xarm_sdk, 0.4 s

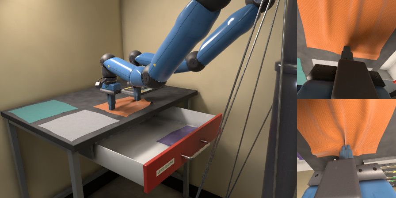R 636 -76 813, 0 0 -100, 100 1 0, 2. L 633 116 818, 0 0 -100, -100 -1 0, 0. Base. Camera -248 903 1210, 61 -74 -29, -78 -63 -3
right.set_servo_cartesian([635.6, -75.7, 813.3, 180.0, 0.2, 90.5])
right.set_gripper_position(17)
left.set_servo_cartesian([633.5, 115.8, 817.7, -179.7, 0.0, -89.3])
left.set_gripper_position(0)
base.move(0.0, 0.0, 0.0)

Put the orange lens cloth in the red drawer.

right.set_servo_cartesian([635.8, -76.0, 811.8, 180.0, 0.3, 90.4])
right.set_gripper_position(0)
left.set_servo_cartesian([634.4, 113.1, 821.6, -179.8, -0.1, -89.3])
left.set_gripper_position(549)
base.move(0.1, 0.0, 0.0)
